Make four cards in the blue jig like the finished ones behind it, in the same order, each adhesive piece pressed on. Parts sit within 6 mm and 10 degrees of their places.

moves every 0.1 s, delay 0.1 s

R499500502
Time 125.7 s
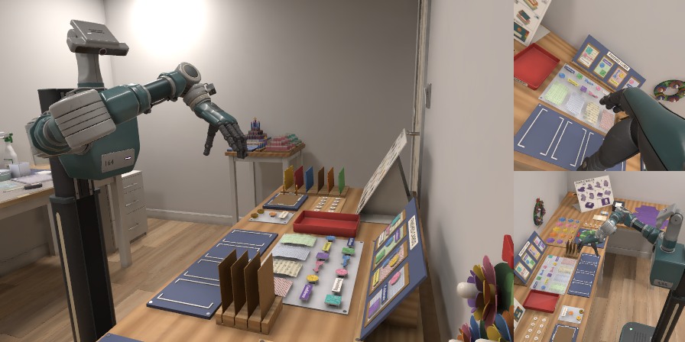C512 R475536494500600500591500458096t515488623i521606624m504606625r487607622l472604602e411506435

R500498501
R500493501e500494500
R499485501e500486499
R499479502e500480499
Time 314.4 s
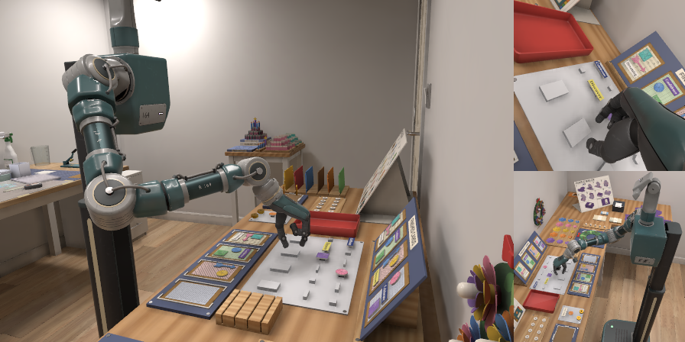C512 R522593475499600498600501504015t515526625i515568626m507543574r490540566l478539559e424551439

R530501511500519497500
R529500512500519498500
R529500512500518498500
R524501510500516498500
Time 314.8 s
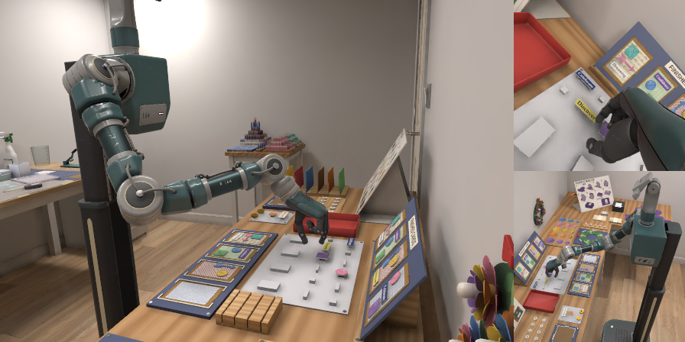C512 R534593479501600498598498479015t515526625i515568626m507543574r490540566l478539559e435554453

R518500507500512498500
R509500504500506499500
hold
hold
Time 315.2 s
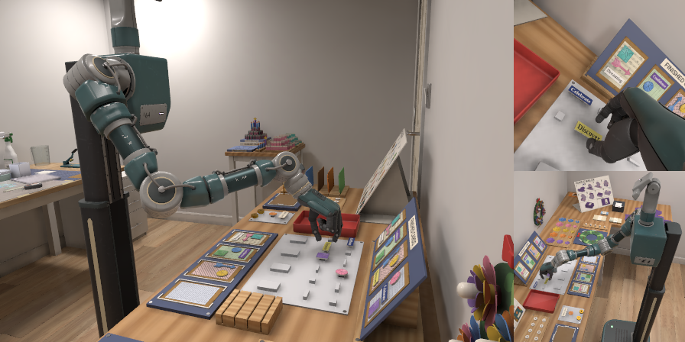C512 R541594482503600499594497465015t515526625i515568626m507543574r490540566l478539559e439553459

hold
R500505501
R500510501
R499512501
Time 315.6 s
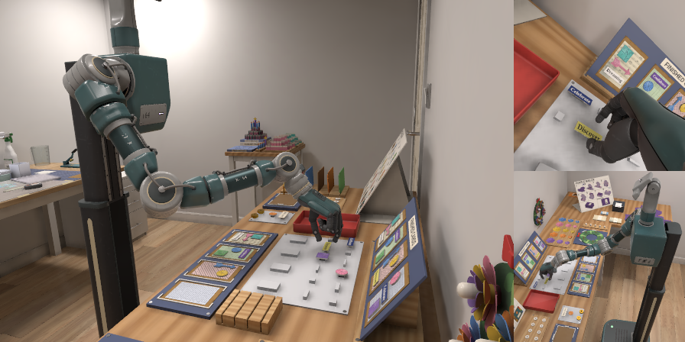C512 R541595482503600498594497465015t515526625i515568626m507543574r490540566l478539559e439554459

R499511501t500504500i500495500
R499507501t500509500i500493500
R499503502t500506500i500493500
Rt500506499i501492499
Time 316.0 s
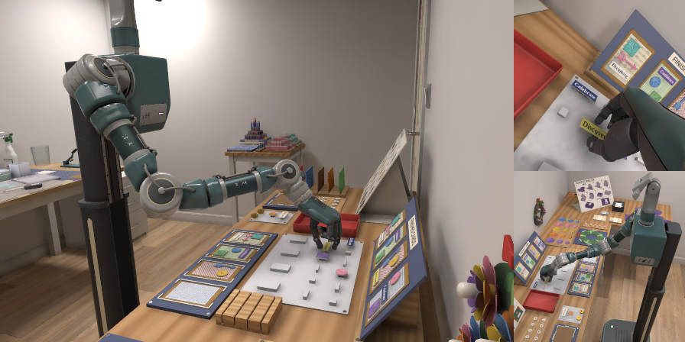C512 R541599482503600498594497465006t515532625i515562626m507543574r490540566l478539559e438554460

Rt500503499i500496499
R500500501t501507498i501493498m500500499r500500499l500500499
Rt501509497i501491497m500500497r500500497l501500497
hold
R500498501t501509497i502491497m500500497r500500497l501501497
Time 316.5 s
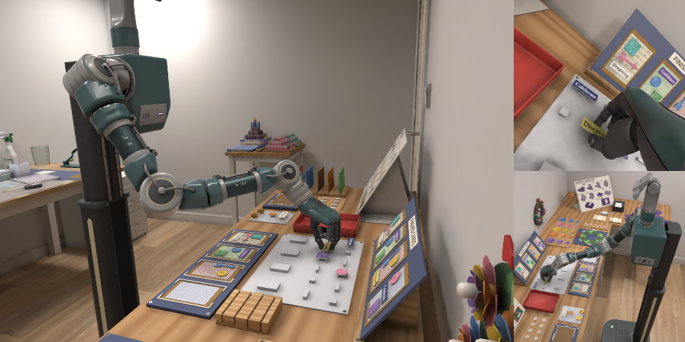C512 R541599482503600498594497465003t515533624i516560626m507543572r490540564l479539558e438554460

R499495501t501509498m500500497r500500497
R495487500m500500497r500500497l500500498e500498493
R488481498m500500497r500500497l500500498
R473485494
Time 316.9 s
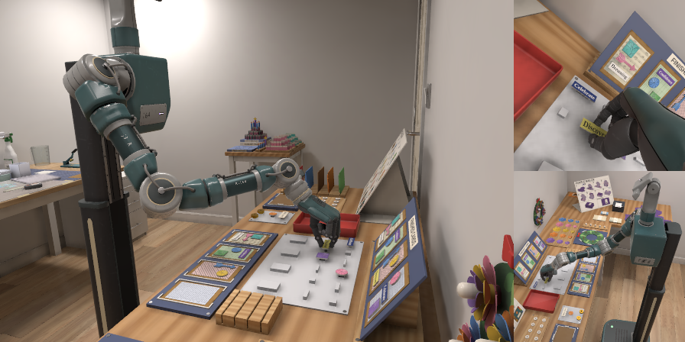C512 R539595481503600498594497466003t515533624i516559625m507543568r490540560l479540554e437554457

R456494490m500500497r500501497l500501498
R448499487
R446500487m500500497l500501498
R447501488m500501498r499501499e454502477
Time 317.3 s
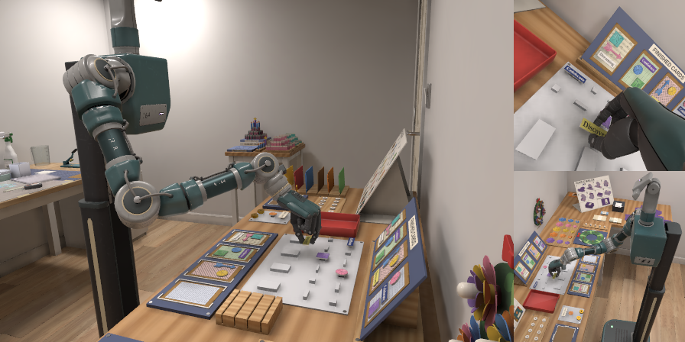C512 R518593475503600499594496466003t515533624i516559625m507544564r490541557l478541552e419558448

R447501488e453498477
R447501488e452495478
R447500488m500501499r500501499l500501499e451491479
R447500488e450486479
